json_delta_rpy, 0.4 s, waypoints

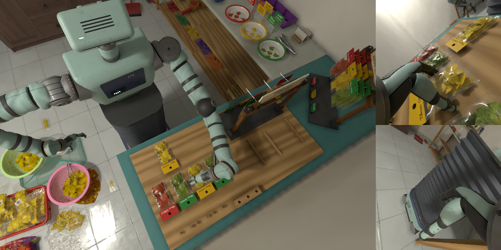R 63 -379 695, 1 0 -100, -50 87 -1, 81, tips 13 -10 103, 18 89 104, 3 90 105. L 588 107 806, -18 1 -98, 3 100 0, 79, tips 13 6 104, 18 -86 105, 3 -85 105. Base. Camera 663 -43 1749, -33 24 -91, 51 86 4

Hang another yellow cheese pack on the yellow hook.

{"right": {"position": {"x": 0.1, "y": 0.3, "z": -0.1}, "rotation": {"roll": -0.1, "pitch": -0.1, "yaw": 0.0}}, "left": {"position": {"x": -0.6, "y": 0.1, "z": 5.5}, "rotation": {"roll": 0.1, "pitch": -0.5, "yaw": 0.0}, "grip": 0.77, "thumb": {"thumb_x": 0.1, "thumb_y": -10.2, "thumb_z": 1.8}, "index": {"index_x": 0.1, "index_y": 6.7, "index_z": 1.0}, "middle": {"middle_x": 0.0, "middle_y": 2.3, "middle_z": 0.2}}, "base": {"forward": -0.1, "left": 0.1, "turn_left": 0.0}}
